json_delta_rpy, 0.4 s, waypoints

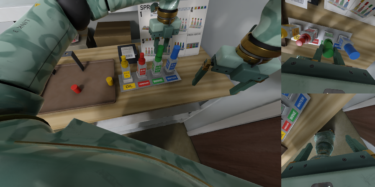R 398 -156 201, -1 0 -100, 0 -100 0, 110. L 566 58 176, -1 -1 -100, 53 -85 0, 32. Base. Head 18 60. Camera 154 20 458, 48 15 -87, 31 -95 0

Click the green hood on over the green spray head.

{"right": {"position": {"x": -0.1, "y": 0.1, "z": 0.1}}, "left": {"position": {"x": 0.2, "y": 0.0, "z": -18.9}, "rotation": {"roll": 0.0, "pitch": -0.1, "yaw": 0.1}, "grip": 0.21}, "base": {"forward": 0.0, "left": 0.1, "turn_left": 0.0}}
